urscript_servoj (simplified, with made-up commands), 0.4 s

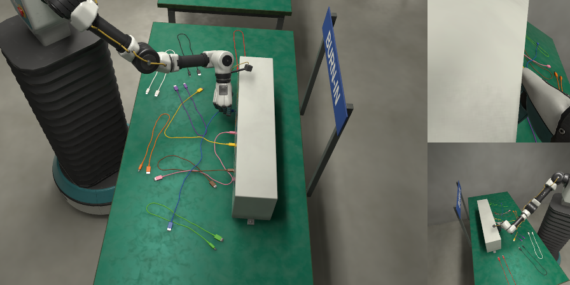R joints 29 22 45 -16 -90 128, 410 -553 41, 12 -11 -99, -72 -69 0, 1, tips 17 34 107, 19 54 109, 6 46 62, -10 43 56, -22 42 51. Torso joints 439. Base. Camera -355 -1308 1344, 39 42 -82, 77 -64 3
servoj([0.4979, 0.3854, 0.7917, -0.2773, -1.5688, 2.2313])
rq_move(253)
set_thumb([0.017, 0.034, 0.107])
set_index([0.019, 0.054, 0.109])
set_middle([0.006, 0.046, 0.062])
set_ring([-0.010, 0.043, 0.056])
set_little([-0.022, 0.042, 0.051])
set_torso([0.439])
set_base([0.000, 0.000, 0.0000])

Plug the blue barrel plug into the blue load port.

servoj([0.5246, 0.3826, 0.7456, -0.2900, -1.5476, 2.2579])
rq_move(255)
set_thumb([0.021, 0.058, 0.089])
set_index([0.026, 0.028, 0.084])
set_little([-0.021, 0.042, 0.051])
set_base([0.000, 0.000, 0.0001])
